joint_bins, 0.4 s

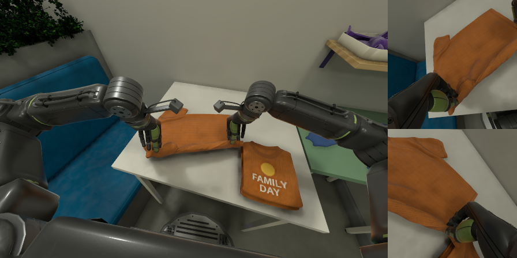R joints 83 36 -79 111 74 -90 60, 427 -93 74, -36 -7 -93, 90 21 -37, 0, tips 17 39 125, 21 54 126, 6 51 127, -12 47 122, -28 49 109. L joints 86 54 -73 137 83 -102 92, 323 174 116, -37 -8 -93, -91 -19 38, 0, tips 14 -41 125, 21 -53 126, 3 -50 127, -13 -47 122, -28 -49 109. Torso joints 307. Base. Head 9 49. Camera 99 12 493, 65 10 -75, 15 -99 0

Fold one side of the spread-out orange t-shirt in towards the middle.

127 119 127 125 125 127 135 0 128 128 128 128 128 128 128 128 128 128 128 128 128 128 128 124 142 129 130 129 132 117 0 128 128 128 128 128 128 128 128 128 128 128 128 128 128 128 128 128 128 128 128 128
